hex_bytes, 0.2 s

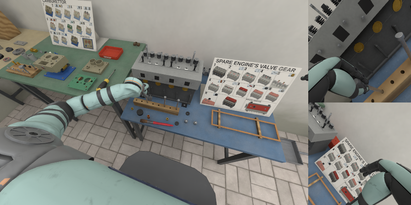R 448 271 207, 0 100 0, 13 0 99, 81, tips 13 -10 103, 18 89 104, 3 90 105. L -66 552 410, -1 100 0, -28 0 -96, 0, tips 13 -33 104, 20 -42 105, 5 -47 105. Base. Head 20 52. Camera 1389, -3 84 54, 100 3 0

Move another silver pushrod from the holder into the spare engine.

8008008008008008000008008008008008008008008008008018006AB800800800FFF8017EC7FB8008147FD8018207FA800800800800800
